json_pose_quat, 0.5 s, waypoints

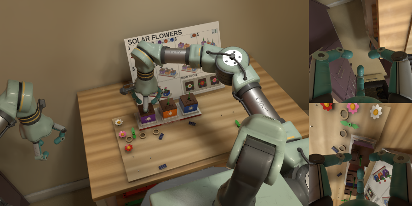R 564 26 99, -4 4 -100, 95 -30 -5, 44, tips 0 -31 134, 26 15 133, -25 14 133. L 447 387 146, 0 -1 -100, 30 -95 1, 42, tips 0 29 133, 25 -14 133, -25 -14 133. Base. Camera -115 177 847, 66 -18 -73, -29 -96 -3
{"right": {"position": [0.564, 0.026, 0.099], "rotation": [0.029, -0.805, -0.593, 0.003], "gripper": 0.044, "thumb": [0.000, -0.031, 0.134], "index": [0.026, 0.015, 0.133], "middle": [-0.025, 0.014, 0.133]}, "left": {"position": [0.447, 0.387, 0.146], "rotation": [0.003, 0.988, 0.154, 0.000], "gripper": 0.042, "thumb": [0.000, 0.029, 0.133], "index": [0.025, -0.014, 0.133], "middle": [-0.025, -0.014, 0.133]}, "base": [0.000, 0.000, 0.000]}

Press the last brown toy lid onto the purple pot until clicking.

{"right": {"position": [0.564, 0.027, 0.102], "rotation": [0.031, -0.717, -0.696, 0.028], "gripper": 0.022, "thumb": [0.000, -0.025, 0.132], "index": [0.017, 0.010, 0.129], "middle": [-0.016, 0.009, 0.129]}, "left": {"index": [0.026, -0.015, 0.133], "middle": [-0.026, -0.015, 0.133]}}
